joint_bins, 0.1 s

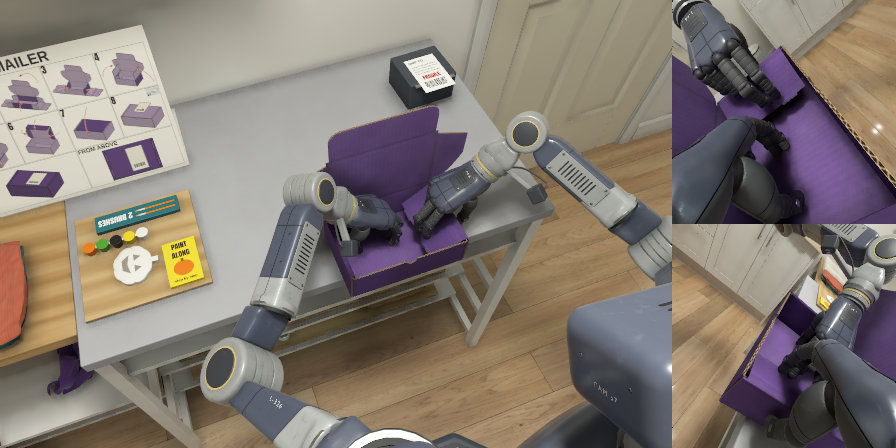R joints 37 62 -63 76 92 -85 -59, 508 -100 852, 0 10 -99, 0 99 10, 54, tips 15 16 124, 24 84 125, 7 86 125, -10 40 66, -21 39 60. L joints 23 64 -65 67 86 -77 -54, 537 31 817, 1 -1 -100, -2 100 -1, 51, tips 16 -16 124, 24 -83 125, 6 -82 125, -10 -41 66, -21 -40 59. Torso joints 478. Base. Camera 36 272 1715, 53 -17 -83, -34 -94 -2

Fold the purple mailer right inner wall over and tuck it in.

128 128 127 128 127 128 128 136 128 129 128 128 128 128 128 128 128 128 128 128 128 128 128 128 128 128 128 128 128 128 134 128 129 128 128 128 128 128 128 128 128 128 128 128 128 128 128 128 128 128
